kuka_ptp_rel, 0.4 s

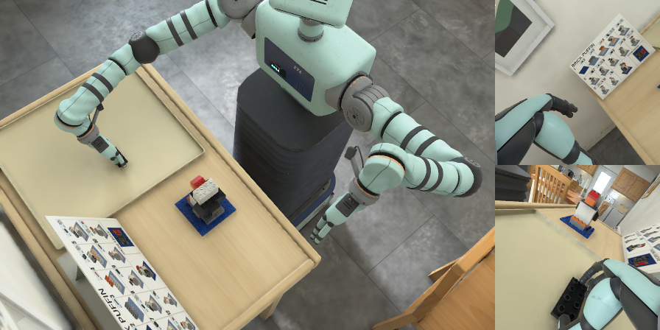R joints 66 39 -43 43 138 -109 -38, 565 -225 864, -25 1 -97, 5 100 0, 36, tips 13 6 95, 12 73 95, 5 37 59. L joints 18 102 30 110 134 -109 66, 399 395 1218, 0 0 -100, -100 0 0, 81, tips 13 10 103, 18 -89 104, 3 -90 105. Torso joints 240. Base. Camera 876 514 2324, -36 -28 -89, -72 69 7

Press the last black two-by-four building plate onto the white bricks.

R: PTP_REL {A1 -0.21, A2 5.38, A3 0.55, A4 12.33, A5 0.59, A6 3.24, A7 11.19}
R: GRIP(21.2)
R: SET_thumb({thumb_x 0.0, thumb_y 1.5, thumb_z -0.5})
R: SET_index({index_x 1.0, index_y -3.0, index_z -0.1})
L: PTP_REL {A1 -0.03, A2 -0.14, A3 0.22, A4 0.10, A5 0.07, A6 -0.26, A7 0.19}
